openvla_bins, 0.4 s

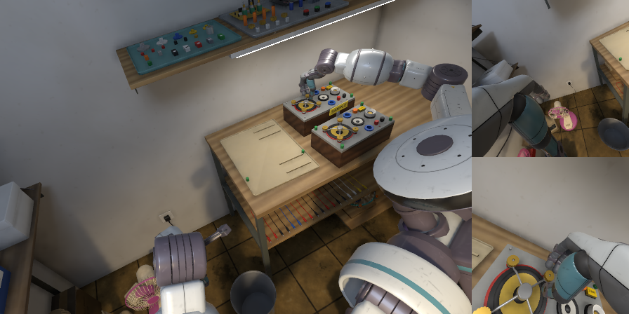R 384 -334 1418, 15 71 69, -30 -63 71, 33, tips 21 32 153, 34 86 154, 10 84 154. L -128 271 696, 16 71 69, 69 43 -59, 119, tips 21 14 152, 30 -130 154, 6 -130 154. Base. Camera 944, -16 -71 -69

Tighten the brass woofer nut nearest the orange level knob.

129 128 128 119 93 92 68 128 128 128 128 128 128 128 128 128 128 128 128 128 128 128 255 128 128 128 128 128 128 128 128 128 128 128 128
